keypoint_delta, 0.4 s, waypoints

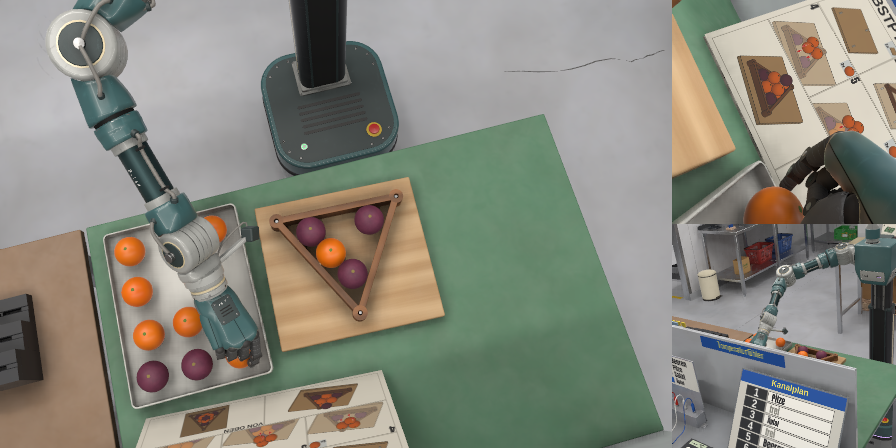R -162 1059 48, -7 89 -45, 63 -31 -71, 29, tips 15 16 124, 15 77 125, 7 44 66, -10 41 58, -21 40 53. Base. Camera 1100, 0 97 25, 100 0 0

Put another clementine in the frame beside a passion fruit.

R500450510509495489491505511t501512498i501488498m500500498r500502498l500501498 B500500500
